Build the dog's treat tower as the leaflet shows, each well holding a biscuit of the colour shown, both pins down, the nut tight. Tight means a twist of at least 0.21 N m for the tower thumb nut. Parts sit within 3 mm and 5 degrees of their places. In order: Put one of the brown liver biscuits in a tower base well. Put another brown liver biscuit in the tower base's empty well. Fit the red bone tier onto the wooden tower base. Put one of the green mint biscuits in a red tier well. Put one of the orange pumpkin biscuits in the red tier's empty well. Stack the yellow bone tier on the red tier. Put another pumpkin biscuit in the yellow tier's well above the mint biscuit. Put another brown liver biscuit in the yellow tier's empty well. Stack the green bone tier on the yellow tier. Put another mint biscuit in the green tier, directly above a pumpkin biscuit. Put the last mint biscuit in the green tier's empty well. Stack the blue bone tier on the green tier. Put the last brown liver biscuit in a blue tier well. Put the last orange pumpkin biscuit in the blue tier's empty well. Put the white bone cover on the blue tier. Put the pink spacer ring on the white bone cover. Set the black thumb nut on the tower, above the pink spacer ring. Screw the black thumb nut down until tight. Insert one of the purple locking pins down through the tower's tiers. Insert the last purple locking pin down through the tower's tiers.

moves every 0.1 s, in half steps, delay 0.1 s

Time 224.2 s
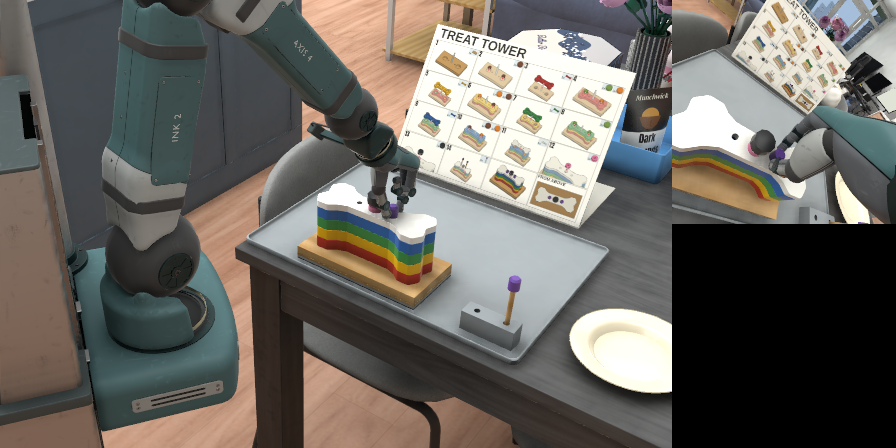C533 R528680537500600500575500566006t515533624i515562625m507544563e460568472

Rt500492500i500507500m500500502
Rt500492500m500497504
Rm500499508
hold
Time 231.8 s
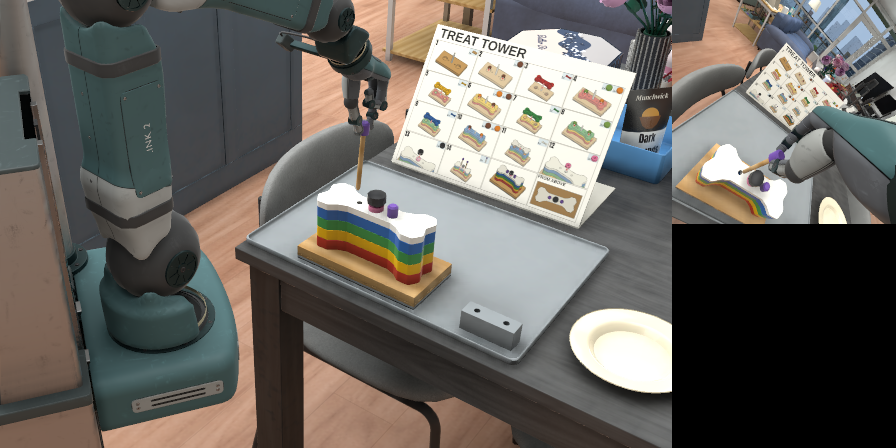C533 R516648546500600500565500576005t515533624i516560626m507544563e445567459

R506524504
R504528504
R500526502
R500520500
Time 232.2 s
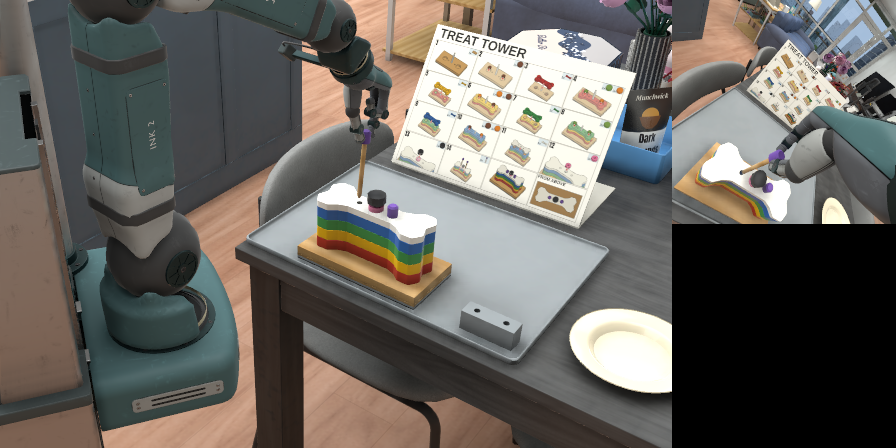C533 R517652547500600500565501576005t515533624i516560626m507544563e447567460

R500516500
R500514500
R500512500
R500508498
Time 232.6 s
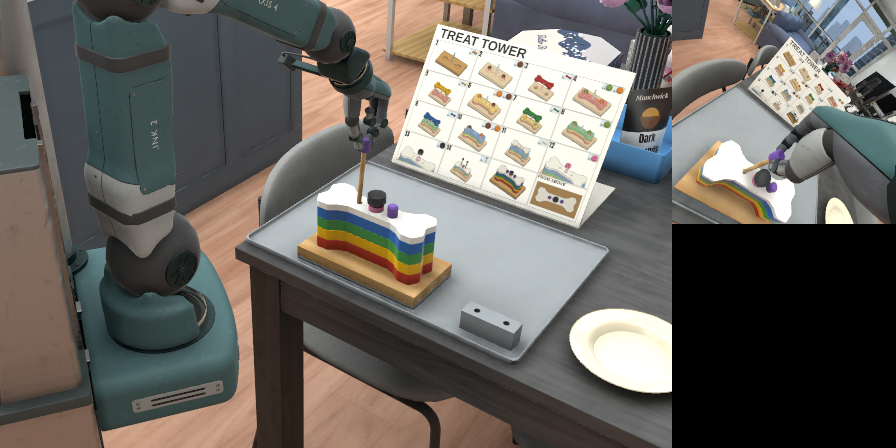C533 R516655547500600500565500576005t515533624i516560626m507544563e448567462

hold
hold
hold
hold
R498514502
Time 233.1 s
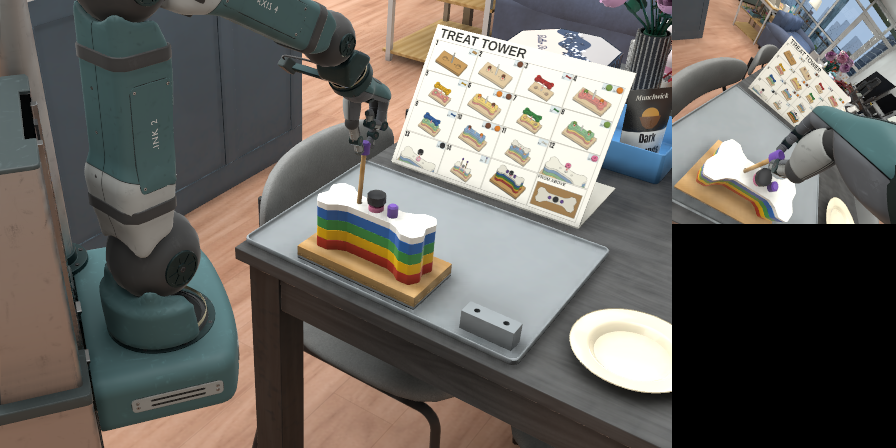C533 R516656547500600500565500576005t515533624i516560626m507544563e448567462

R494530502
R494542502
R496548500
R498554500
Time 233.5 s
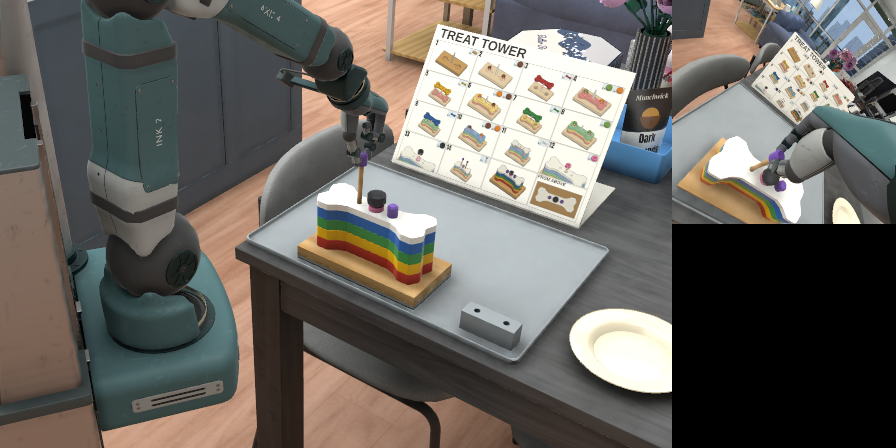C533 R516662547500600500565500576005t515533624i516560626m507544563e450567464

R500558500
R500554500
R500548500
R500538498t502513496m500501500
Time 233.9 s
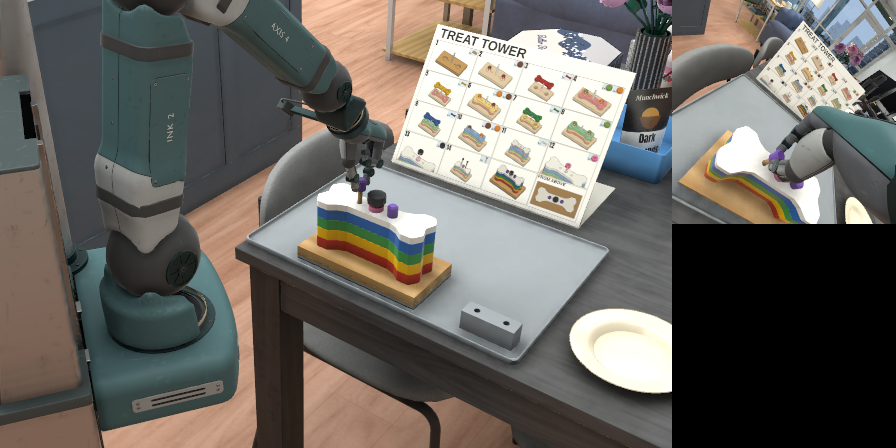C533 R516675548500600500565500576005t515533624i516560626m507544563e455568469

R500530498
R500516500
hold
hold
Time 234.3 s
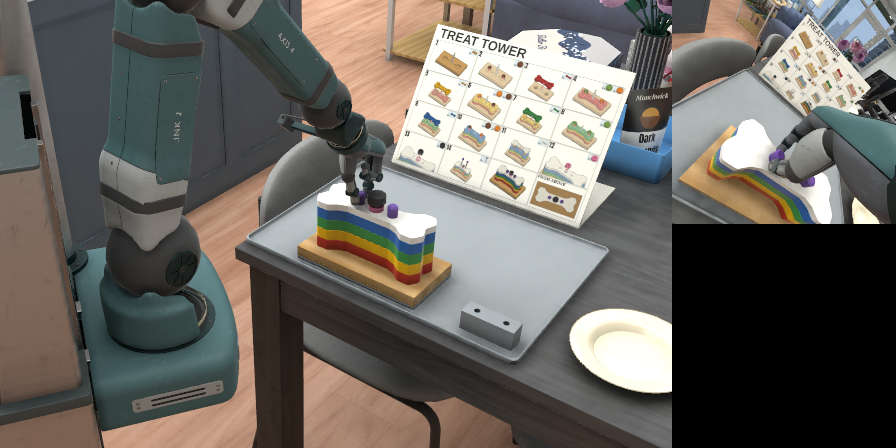C533 R516680547500600500565500576005t515532624i516559626m507545563e458568473

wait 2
Rt501506499i501493498
Rt500499500i500499500
Rt500498500i500502500
Rt500496500i499504500
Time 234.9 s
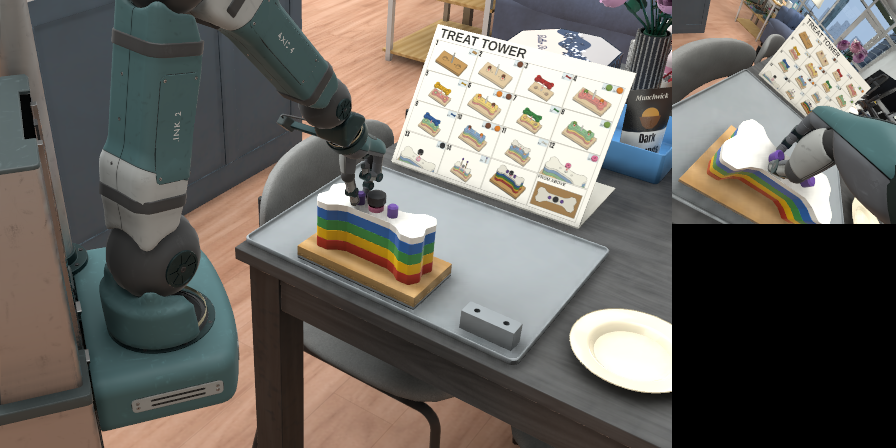C533 R516680547500600500565500576007t515531624i516560626m507545563e458568473

Rt500492500i499511500m500500502
Rt500492500m500498506
Rt500496500i500506500m500499504
Rm499498505
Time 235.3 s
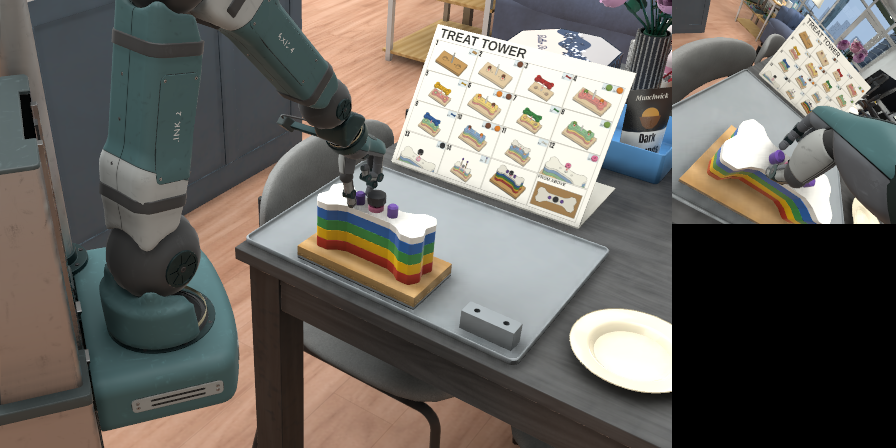C533 R516680547500600500565500576019t515523624i515570626m507544567e458568473

Rm499498504
hold
R500492500t500497500i500502500m500500502
R500478500m500501502
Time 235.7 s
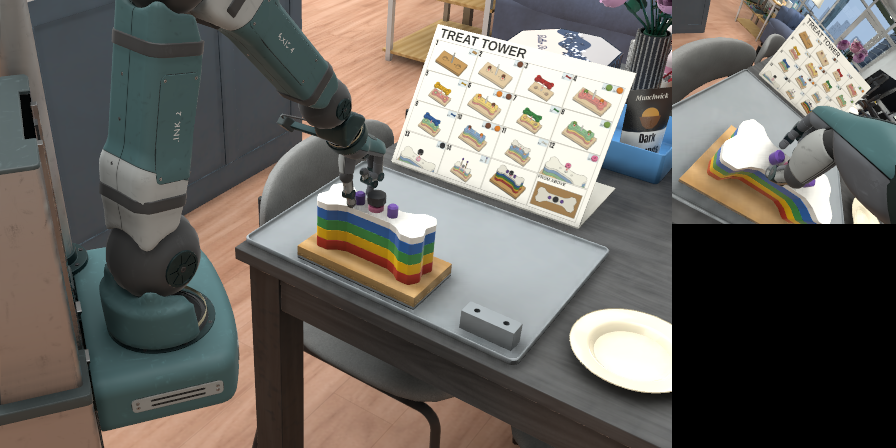C533 R516680547500600500565500576019t515523624i515571626m506542571e458568473

R500470500
R500470500m500501502
R500480500
R500492500
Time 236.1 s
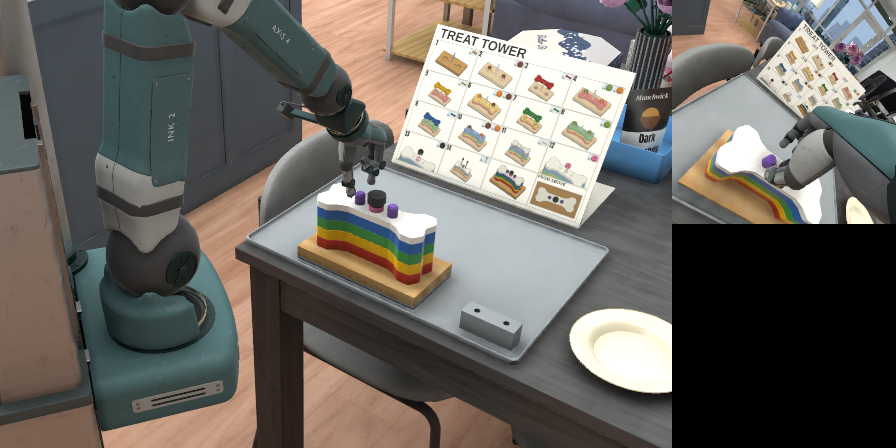C533 R516674547500600500565500576023t515520624i515573626m506543573e455568470

R500498500m500501501
hold
hold
hold
R498480500t500490500i500511499
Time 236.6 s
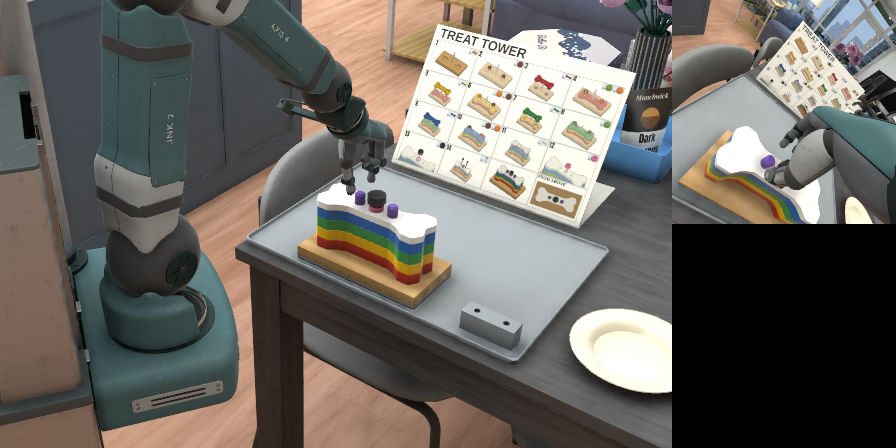C533 R516674547500600500565500576023t515520624i515573626m506544574e455568469

R496456504500498500500t500483500i500518499
R481438513500494500500
R467430524500488500500i500508500
R454436534500484500500
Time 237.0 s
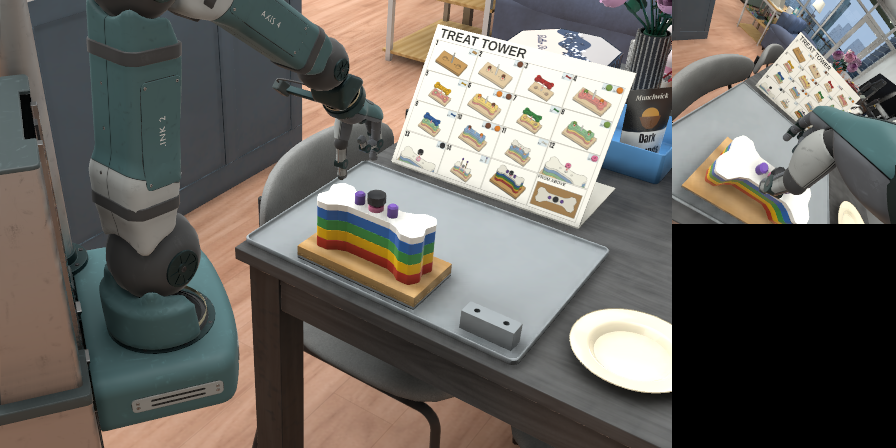C533 R513664549500600500563500578047t515505625i515590625m506544574e451567465

R450448538500484500500
R456464532500486500500
R467476524500490500500
R481488513
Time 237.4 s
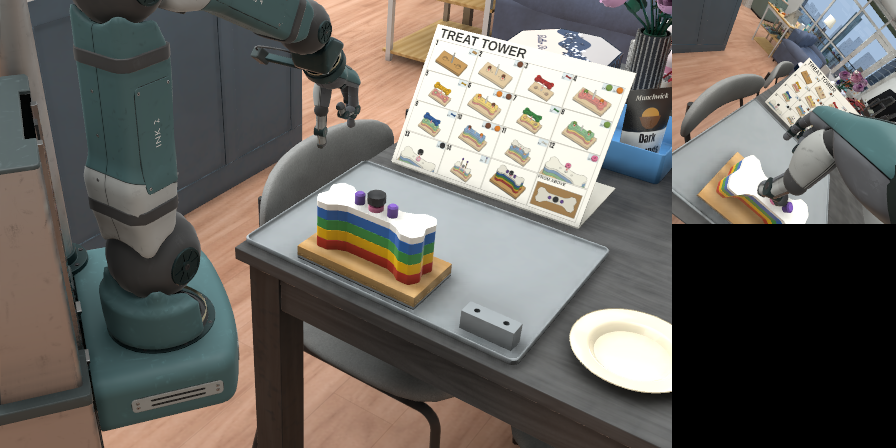C533 R504654556501600500554500584049t515503624i515591625m506544574e448567461

hold
hold
R498500502
hold
hold
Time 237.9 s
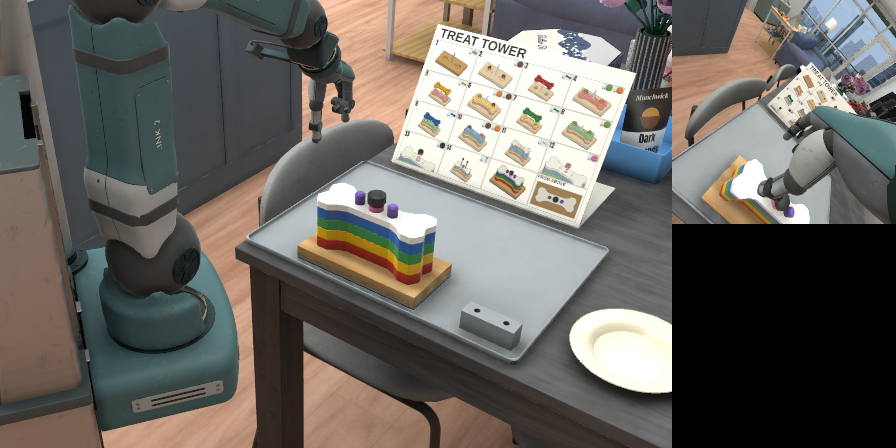C533 R503653557500600500553500585049t515503624i515591625m506544574e447567461

hold
hold
hold
hold
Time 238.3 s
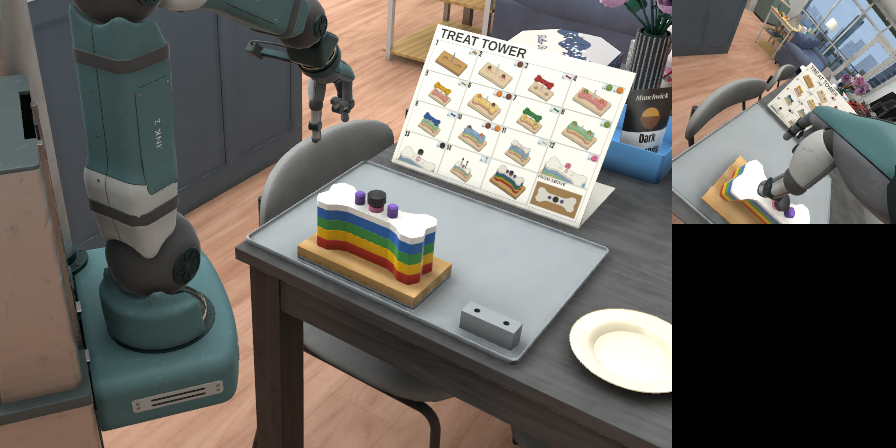C533 R503653557500600500553500585049t515503624i515591625m506544574e447567461

hold
hold
hold
hold
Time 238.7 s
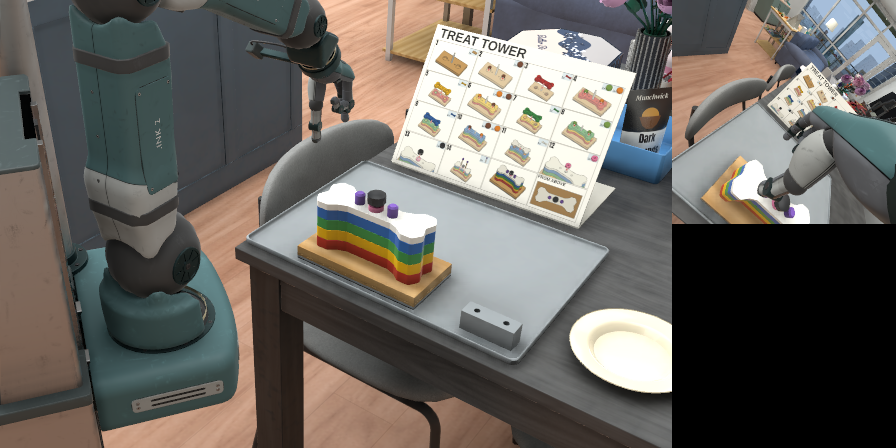C533 R503653557500600500553500585049t515503624i515591625m506544574e447567461

done
